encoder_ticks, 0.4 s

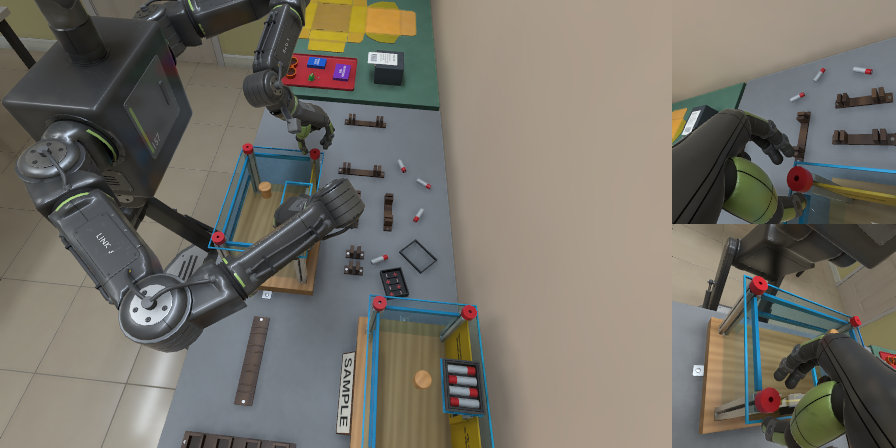R joints 86 44 -82 90 122 -99 -100, 417 -186 235, 6 2 -100, -85 52 -4, 38, tips 15 20 124, 24 73 126, 6 73 125, -10 40 66, -21 39 59. L joints 105 24 -104 122 69 -101 131, 418 92 234, 0 1 -100, -82 -57 0, 38, tips 15 -20 125, 24 -73 125, 7 -73 125, -10 -40 66, -21 -39 60. Torso joints 449. Base. Camera 519 -572 892, -3 55 -83, 100 10 3
3027,2548,1110,3072,3434,919,915,38,15,20,124,24,73,126,6,73,125,-10,40,66,-21,39,59,3239,2321,861,3440,2837,899,3540,38,15,-20,125,24,-73,125,7,-73,125,-10,-40,66,-21,-39,60,449,0,0,2048

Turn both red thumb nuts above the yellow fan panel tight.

3057,2481,1056,3019,3437,823,756,38,15,21,124,24,73,126,7,73,125,-10,41,65,-21,39,59,3242,2321,858,3438,2839,905,3541,38,15,-21,125,24,-72,125,7,-73,125,-10,-40,66,-21,-39,60,450,0,0,2048
